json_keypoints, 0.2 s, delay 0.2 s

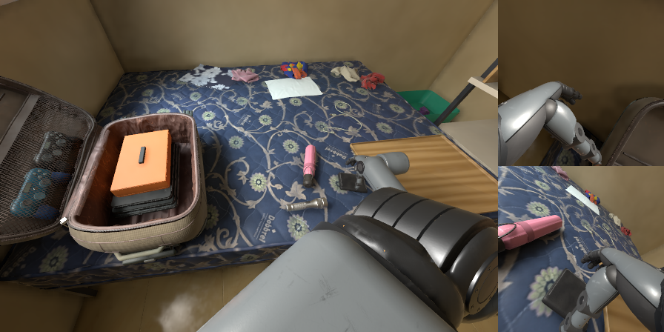R 231 -711 66, 0 0 -100, 71 -71 0, 96, tips 17 -18 119, 30 111 120, 6 112 122, -19 112 118. L 554 469 334, 90 -13 -41, 4 -92 39, 96, tips 17 13 122, 29 -106 123, 6 -107 125, -18 -107 121. Base. Head -38 50. Camera 111 -48 722, 51 -40 -76, -62 -79 0
{"right": {"points": [231.2, -710.9, 186.2, 190.0, -669.7, 66.3, 271.8, -752.0, 66.1], "thumb": [17.0, -18.1, 119.1], "index": [29.7, 111.3, 120.4], "middle": [5.6, 111.9, 121.9], "ring": [-18.5, 112.2, 118.2]}, "left": {"points": [445.4, 485.0, 383.8, 556.1, 415.8, 356.8, 551.3, 522.7, 312.0], "thumb": [16.9, 12.7, 121.9], "index": [29.1, -106.0, 123.5], "middle": [5.6, -106.9, 124.6], "ring": [-18.0, -107.0, 121.0]}, "base": [0.0, 0.0, 0.000], "head": [-0.664, 0.871]}

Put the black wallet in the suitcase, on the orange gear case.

{"right": {"points": [227.1, -714.6, 173.6, 186.2, -673.1, 53.7, 267.3, -756.0, 53.5], "thumb": [16.9, -17.8, 119.2], "index": [29.7, 111.4, 120.8], "middle": [5.6, 111.0, 121.8], "ring": [-18.6, 112.6, 118.0]}, "left": {"points": [445.9, 484.7, 383.3, 556.5, 415.5, 356.3, 551.7, 522.3, 311.5]}, "head": [-0.663, 0.871]}
